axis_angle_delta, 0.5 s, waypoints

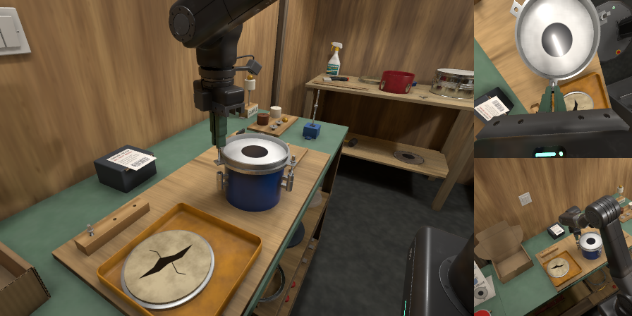R 576 10 995, 0 0 -100, -96 28 0, 4. Base. Camera 269 395 1230, 48 -72 -49, -82 -57 2

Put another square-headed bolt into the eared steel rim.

position: 0.0 0.0 -1.3; gripper: 0.1
